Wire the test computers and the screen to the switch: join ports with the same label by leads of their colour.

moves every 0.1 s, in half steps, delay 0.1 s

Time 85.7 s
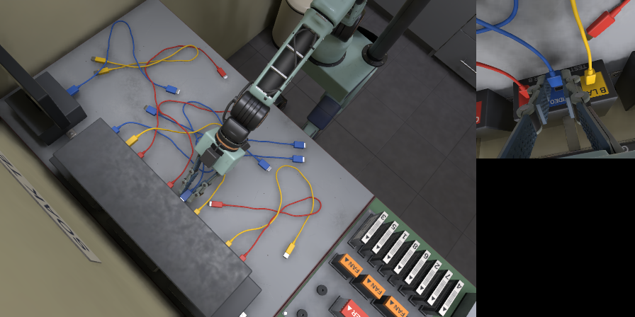C570 R494730307455576454571500430018e576636399

R491500492
R491498492
R491500492
R489500491
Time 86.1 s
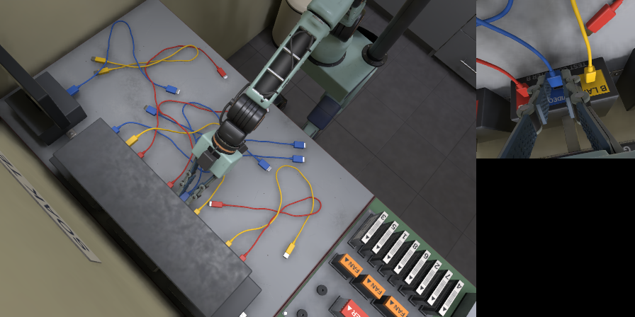C570 R493730305455577454572500430018e575637398

R489500491499500502500
R489500488
hold
hold
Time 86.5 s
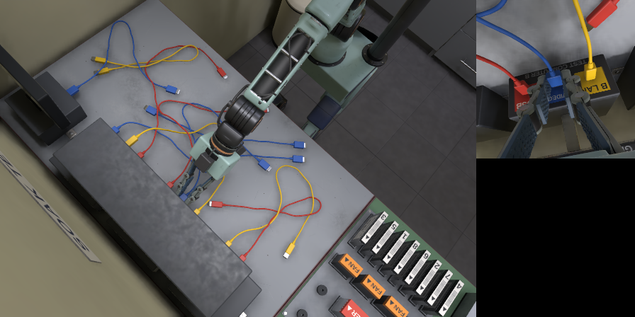C570 R492730304455577455571500430018e574638397

hold
R489500488496500502500
R486502486495500504500
R483502482494500506500
R480500479
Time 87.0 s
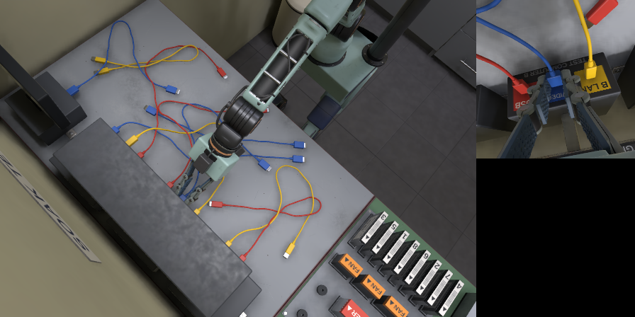C570 R491730304455577454571500430018e573638396

hold
hold
R486500486
R491500492497500505500
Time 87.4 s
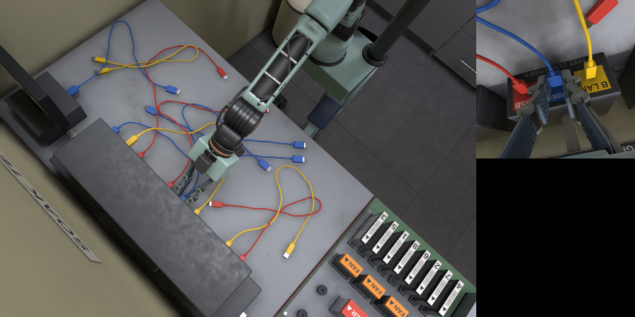C570 R491730304455577454571500430018e573639396

R494500494499500502500
R497500498
R498500499
hold
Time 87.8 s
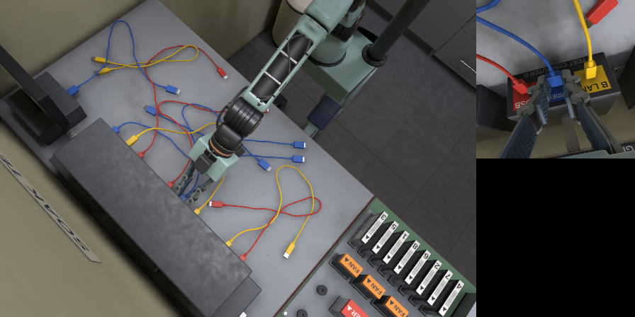C570 R491730304455577454571500430018e573638396

hold
R498500499500500500511
hold
hold
